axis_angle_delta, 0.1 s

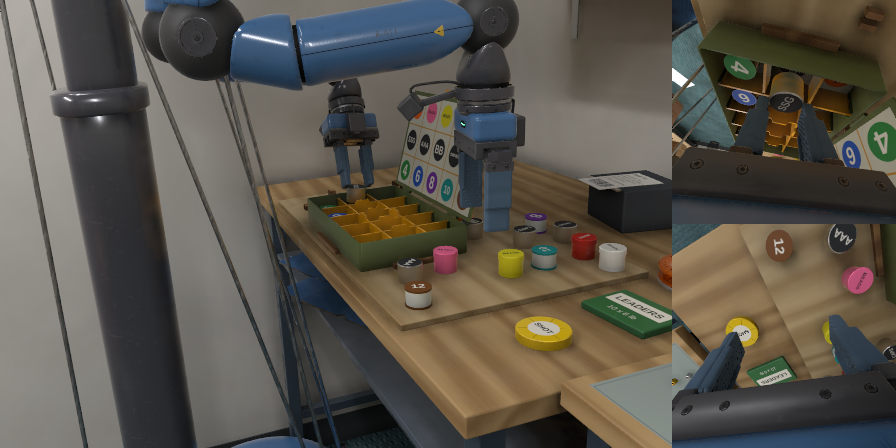R 315 -280 137, 0 0 -100, 22 97 0, 94. L 293 132 86, -7 -47 -88, 100 1 -8, 34. Base. Camera -80 -958 376, 27 91 -31, 95 -31 -6

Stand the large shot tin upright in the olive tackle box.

right position: 0.0 0.0 0.0
left position: 0.0 0.1 -1.5; gripper: 0.1
base: 0.0 0.0 0.0
